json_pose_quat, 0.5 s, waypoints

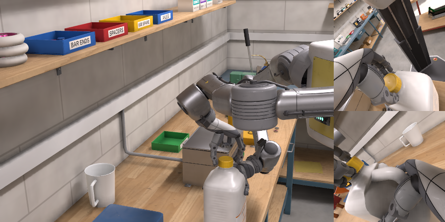R 320 -252 158, 66 69 -29, 68 -72 -14, 104, tips 8 -14 131, 25 119 132, 7 116 134, -11 118 129. L 323 -244 269, 0 0 -100, 100 -8 0, 56, tips 13 -15 134, 26 -87 135, 7 -87 135, -11 -44 71. Camera 1002 866 853, -38 -87 -31, -91 41 -3
{"right": {"position": [0.320, -0.252, 0.158], "rotation": [0.272, -0.761, -0.260, -0.528], "gripper": 0.104, "thumb": [0.008, -0.014, 0.131], "index": [0.025, 0.119, 0.132], "middle": [0.007, 0.116, 0.134], "ring": [-0.011, 0.118, 0.129]}, "left": {"position": [0.323, -0.244, 0.269], "rotation": [0.001, -0.736, -0.677, -0.001], "gripper": 0.056, "thumb": [0.013, -0.015, 0.134], "index": [0.026, -0.087, 0.135], "middle": [0.007, -0.087, 0.135], "ring": [-0.011, -0.044, 0.071]}}

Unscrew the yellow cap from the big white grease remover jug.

{"right": {"position": [0.321, -0.252, 0.158], "rotation": [0.273, -0.762, -0.259, -0.528], "gripper": 0.100, "thumb": [0.003, 0.012, 0.133], "index": [0.024, 0.088, 0.139], "middle": [0.006, 0.101, 0.135], "ring": [-0.011, 0.107, 0.132]}, "left": {"position": [0.324, -0.244, 0.268], "rotation": [0.001, -0.735, -0.678, -0.002], "gripper": 0.027, "thumb": [0.013, -0.017, 0.134], "index": [0.026, -0.070, 0.135], "middle": [0.007, -0.071, 0.135]}}
